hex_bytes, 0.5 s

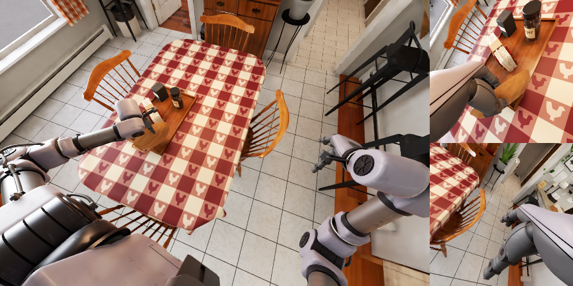R 357 465 153, 0 100 0, 50 0 87, 96, tips 15 -12 123, 26 105 124, 5 106 125, -16 106 122, -40 102 103. L -317 652 345, 20 94 -27, 55 -34 -76, 0, tips 15 -36 123, 21 -50 124, 5 -47 123, -11 -45 121, -29 -52 109. Base. Head 30 67. Camera 1632, 0 92 39, 100 0 0

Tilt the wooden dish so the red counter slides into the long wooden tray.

8008008008008008000008008008008008008008008008008008008008008008007AB66C76C54181C78BFFF800800800800800800800800800800800800800800800800800800800800
